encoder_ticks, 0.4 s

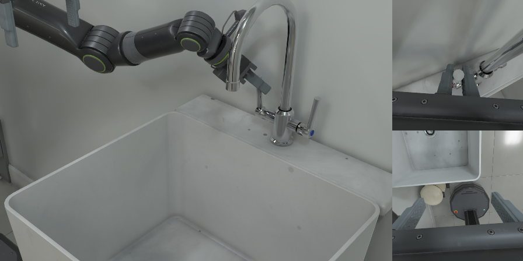R joints 119 -10 7 28 -116 36, 594 108 1198, 0 0 -100, 0 -100 0, 110. L joints 54 35 59 -6 -82 53, 732 552 970, 43 60 -68, 87 -49 12, 13. Torso joints 642. Camera 1360 -377 1543, -56 64 -53, 75 67 1
3406,1935,2128,2364,734,2458,110,2658,2441,2721,1980,1110,2653,13,642

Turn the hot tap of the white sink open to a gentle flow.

3406,1936,2128,2364,734,2457,110,2646,2423,2740,1928,1118,2657,9,642
